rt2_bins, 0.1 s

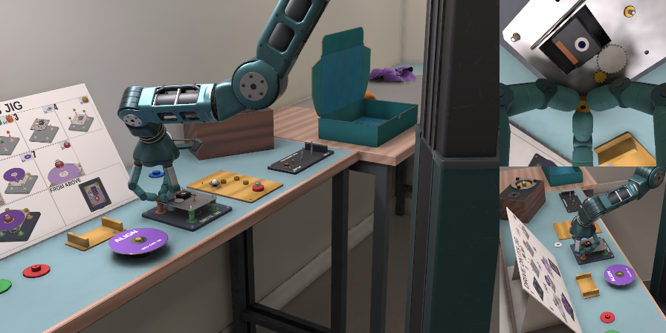R 475 -160 34, 0 0 -100, 21 98 0, 10, tips 0 -13 135, 11 7 135, -12 7 136. Base. Camera 174 1089 543, 7 -94 -32, -100 -7 -3

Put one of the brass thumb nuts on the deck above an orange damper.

0 128 128 128 128 128 128 255 128 126 129 130 129 129 126 130 130 128 128 128
